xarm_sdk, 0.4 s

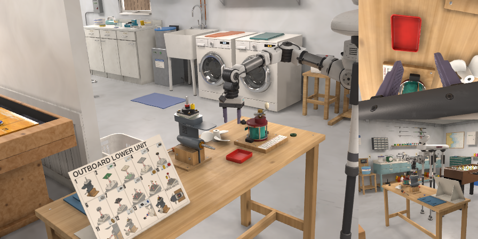R 593 428 186, -1 1 -100, 84 55 0, 54. Base. Camera -826 1622 858, 80 -50 -33, -55 -83 -7
arm.set_servo_cartesian([593.0, 428.0, 186.3, -179.9, -0.5, 123.0])
arm.set_gripper_position(418)
base.move(0.0, 0.0, 0.0)

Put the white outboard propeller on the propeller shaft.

arm.set_servo_cartesian([715.2, 392.4, 180.7, -180.1, -0.3, 123.0])
base.move(-0.1, 0.0, 0.0)
